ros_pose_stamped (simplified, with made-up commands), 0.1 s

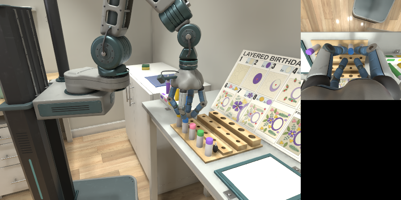R 445 -188 93, 0 0 -100, 52 85 0, 34, tips 0 -27 157, 26 0 157, 0 27 158, -26 0 158. Base. Camera 255 -813 406, 9 92 -38, 99 -11 -3
pose: {position: {x: 0.4455, y: -0.1876, z: 0.0927}, orientation: {x: 0.269, y: 0.963, z: 0.001, w: 0.001}}
gripper: {position: 0.0344}
thumb: {thumb_x: 0.0000, thumb_y: -0.0266, thumb_z: 0.1574}
index: {index_x: 0.0262, index_y: 0.0000, index_z: 0.1573}
middle: {middle_x: 0.0000, middle_y: 0.0268, middle_z: 0.1579}
ring: {ring_x: -0.0262, ring_y: 0.0000, ring_z: 0.1576}
base: {forward: 0.0000, left: 0.0000, turn_left: 0.000}

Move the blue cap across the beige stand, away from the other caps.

pose: {position: {x: 0.4449, y: -0.1884, z: 0.0866}, orientation: {x: 0.269, y: 0.963, z: 0.001, w: 0.002}}
gripper: {position: 0.0345}
thumb: {thumb_x: 0.0000, thumb_y: -0.0267, thumb_z: 0.1574}
index: {index_x: 0.0269, index_y: 0.0000, index_z: 0.1572}
middle: {middle_x: 0.0000, middle_y: 0.0269, middle_z: 0.1578}
ring: {ring_x: -0.0269, ring_y: 0.0000, ring_z: 0.1575}
base: {forward: 0.0001, left: 0.0001, turn_left: 0.000}
